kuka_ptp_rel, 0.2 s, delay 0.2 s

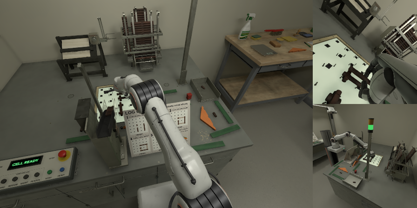R joints -17 61 64 -67 26 61, 889 189 855, 15 -13 -98, 99 -2 16, 3, tips 24 49 154, 26 82 156, 9 64 89, -14 60 80, -31 59 72. Torso joints 575. Base. Head -12 47. Camera 21 141 1641, 67 -14 -73, -21 -98 0

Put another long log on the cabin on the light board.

PTP_REL {A1 0.01, A2 1.29, A3 -0.52, A4 -1.73, A5 -0.35, A6 2.04}
GRIP(0.0)
